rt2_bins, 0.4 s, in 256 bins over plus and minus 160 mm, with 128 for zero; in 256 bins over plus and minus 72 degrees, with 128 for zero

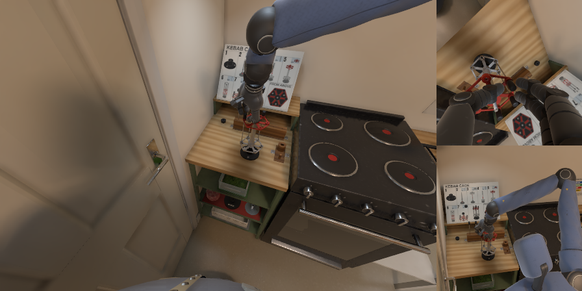R 742 -26 240, 43 2 -90, 74 56 37, 21, tips 0 -21 176, 15 22 178, -15 22 178. Base. Camera 137 8 655, 69 10 -71, 15 -99 0

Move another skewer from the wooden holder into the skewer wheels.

0 141 124 176 128 128 137 221 128 128 128 128 128 128 128 128 128 128 128 128
